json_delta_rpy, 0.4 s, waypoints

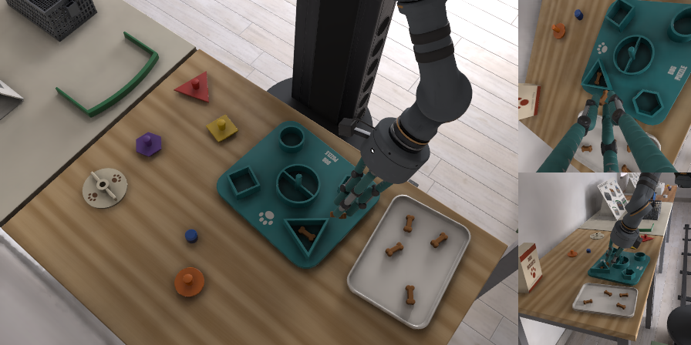R 489 379 95, 43 -19 -88, -52 -85 -7, 19. Camera 894 525 996, -35 -31 -88, -63 78 -2

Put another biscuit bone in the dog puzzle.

{"arm": {"position": {"x": 8.7, "y": -36.1, "z": 3.7}, "rotation": {"roll": 8.5, "pitch": 3.3, "yaw": -23.3}, "grip": 0.00}}
